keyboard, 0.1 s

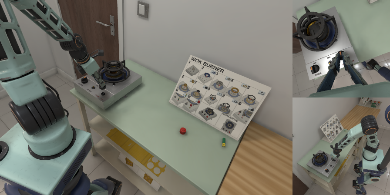R -200 597 743, 27 92 27, 70 0 -71, 11. Base. Camera 739, 5 68 73, 100 -7 0

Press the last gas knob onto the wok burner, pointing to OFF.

> a19 w9 q2 x11
